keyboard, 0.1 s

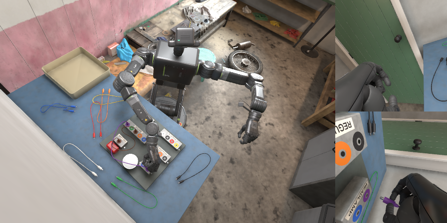R 18 999 242, -52 59 -62, 73 -7 -68, 1, tips 19 35 106, 19 56 108, 6 45 63, -10 43 56, -22 42 51. L 532 913 401, -26 91 -33, 14 37 92, 11, tips 17 -29 106, 18 -65 108, 6 -43 74, -10 -40 66, -22 -39 60. Base. Camera 1103, 11 85 52, 99 -13 0

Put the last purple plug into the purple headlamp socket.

R> f3 w1 x1
